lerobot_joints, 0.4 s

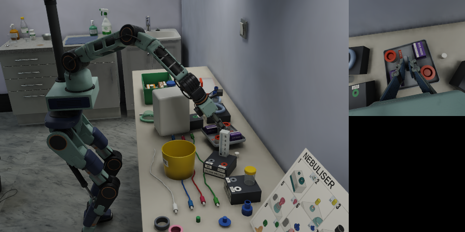R joints 26 62 -21 63 62 49 94, 702 -341 78, 55 13 -83, 24 -97 0, 11. Torso joints 347. Base. Camera 399 -1680 793, 6 90 -43, 100 -8 -2
{"j1.pos": 25.5, "j2.pos": 62.0, "j3.pos": -21.0, "j4.pos": 62.5, "j5.pos": 62.5, "j6.pos": 48.8, "j7.pos": 94.3, "grip.pos": 8, "t1.pos": 346.6, "forward.pos": 0.0, "left.pos": 0.0, "turn_left.pos": 0.0}

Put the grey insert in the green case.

{"j1.pos": 25.5, "j2.pos": 61.3, "j3.pos": -21.2, "j4.pos": 62.6, "j5.pos": 62.2, "j6.pos": 49.4, "j7.pos": 94.7, "grip.pos": 5, "t1.pos": 346.7, "forward.pos": 0.0, "left.pos": -0.1, "turn_left.pos": 0.0}
